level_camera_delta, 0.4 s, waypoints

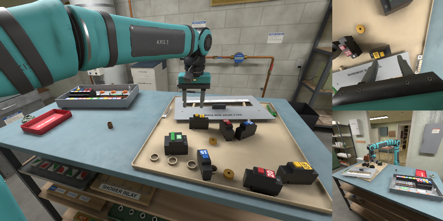R 90 275 531, -1 100 0, -99 -1 16, 53. Base. Camera 1268, -3 49 87, 100 6 0

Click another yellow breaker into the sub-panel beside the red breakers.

R524514487499496499501 B500500500
